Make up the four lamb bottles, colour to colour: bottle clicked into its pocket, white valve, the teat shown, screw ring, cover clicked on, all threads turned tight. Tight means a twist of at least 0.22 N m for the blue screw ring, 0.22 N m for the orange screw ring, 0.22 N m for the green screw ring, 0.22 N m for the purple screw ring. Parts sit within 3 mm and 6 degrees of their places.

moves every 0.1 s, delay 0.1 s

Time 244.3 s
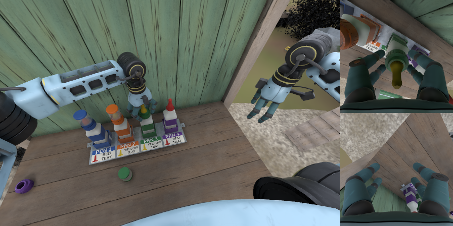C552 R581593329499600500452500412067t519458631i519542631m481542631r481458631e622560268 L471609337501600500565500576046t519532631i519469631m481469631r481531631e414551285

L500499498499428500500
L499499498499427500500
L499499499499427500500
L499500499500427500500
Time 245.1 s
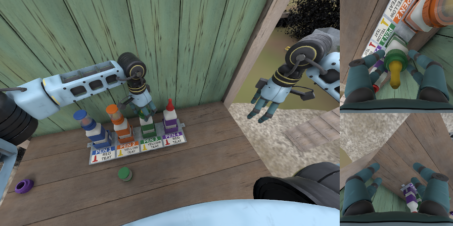C552 R581593329499600500452500412067t519458631i519542631m481542631r481458631e622560268 L471609337500600500416500555046t519532631i519469631m481469631r481531631e414551285

L499499498500473500500
hold
hold
hold
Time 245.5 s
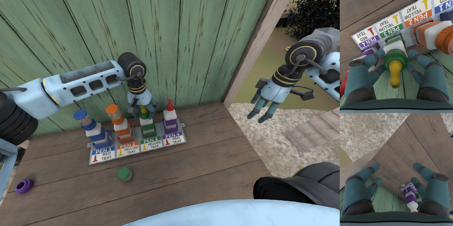C552 R581593329499600500452500412067t519458631i519542631m481542631r481458631e622560268 L471609337500600500401500514046t519532631i519469631m481469631r481531631e414551285

hold
L500500499t500489500i500510500m500511500r500490500
Lt500496499i500506499m500505499r500495499
L500501499t500497500i500504500m500504500r500496500
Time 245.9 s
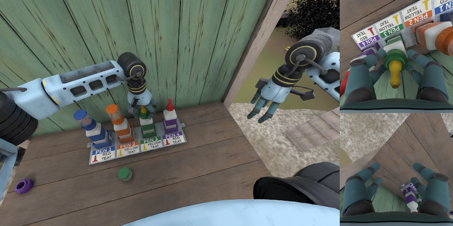C552 R581593329499600500452500412067t519458631i519542631m481542631r481458631e622560268 L471609337500600500401500514037t519526631i519473631m481473631r481527631e414551285

Lt500499500i500502500r500499500
Lt500493499i500509498m500510498r500491498
L498500499500504500500t500488497i500517495m500517495r500483495
L499500499500524500500t500487496i500520493m500521493r500480493
L499499499500546500500i500520493
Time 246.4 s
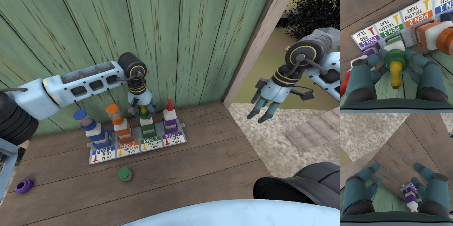C552 R581593329499600500452500412067t519458631i519542631m481542631r481458631e622560268 L471609337500600500401500515031t519523631i519476631m481475631r481523631e414551285

L499499499500563500500r500482494
L499499499500570500500
L499499499501572500500
L499499498501573500500
